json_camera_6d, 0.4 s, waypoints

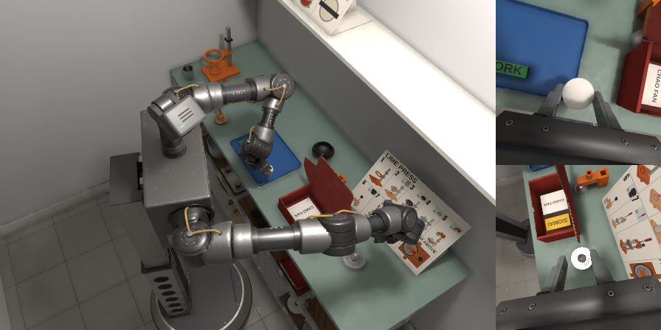R 444 230 1397, -24 16 96, 88 -39 28, 39. L 82 16 1712, 36 37 86, 49 71 -51, 51. Base. Camera 1531, 0 -58 -81
{"right": {"position": [0.444, 0.230, 1.397], "rotation": [-0.420, -0.906, 0.047, 0.876, -0.392, 0.280], "gripper": 0.039}, "left": {"position": [0.082, 0.016, 1.712], "rotation": [0.795, -0.602, -0.073, 0.491, 0.709, -0.506], "gripper": 0.051}, "base": [0.000, 0.000, 0.000]}

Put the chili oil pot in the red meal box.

{"right": {"position": [0.445, 0.231, 1.396], "rotation": [-0.420, -0.907, 0.046, 0.877, -0.392, 0.279], "gripper": 0.039}, "left": {"position": [0.199, 0.088, 1.644], "rotation": [0.794, -0.604, -0.072, 0.493, 0.708, -0.506], "gripper": 0.045}, "base": [0.000, 0.000, 0.000]}
